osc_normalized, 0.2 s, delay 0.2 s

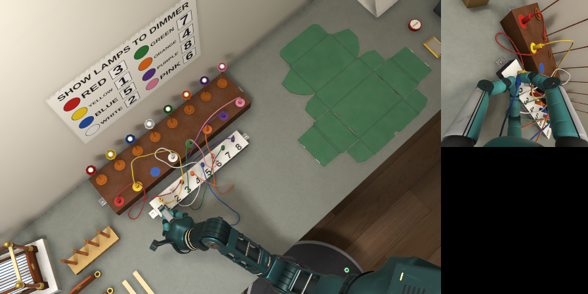R 591 -39 847, 70 -32 -64, -5 -92 40, 4, tips 0 -5 151, 16 10 152, -6 3 151. Base. Camera 352 89 2211, 13 -27 -96, -91 -41 0

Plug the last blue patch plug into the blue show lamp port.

[0.044, -0.050, 0.073, -0.320, -0.016, 0.217, 0.76, 0.000, 0.000, 0.000, 0.000, 0.000, 0.000, 0.000, 0.000, 0.000, 0.000, 0.000, 0.000]
